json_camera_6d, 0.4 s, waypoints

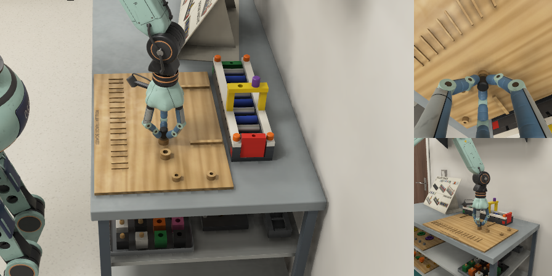R -105 -17 1672, -6 77 63, 83 -31 46, 15, tips 0 -16 146, 13 7 146, -13 7 146. Base. Camera 1951, 6 -77 -63
{"arm": {"position": [-0.105, -0.017, 1.672], "rotation": [-0.548, -0.553, 0.627, 0.834, -0.306, 0.458], "gripper": 0.015, "thumb": [0.000, -0.016, 0.146], "index": [0.013, 0.007, 0.146], "middle": [-0.013, 0.007, 0.146]}, "base": [0.000, 0.000, 0.000]}

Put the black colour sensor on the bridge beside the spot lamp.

{"arm": {"position": [-0.086, -0.073, 1.636], "rotation": [-0.540, -0.555, 0.632, 0.839, -0.302, 0.452], "gripper": 0.000, "thumb": [0.000, -0.007, 0.142], "index": [0.001, 0.001, 0.139], "middle": [-0.002, 0.001, 0.139]}, "base": [0.000, 0.000, 0.000]}
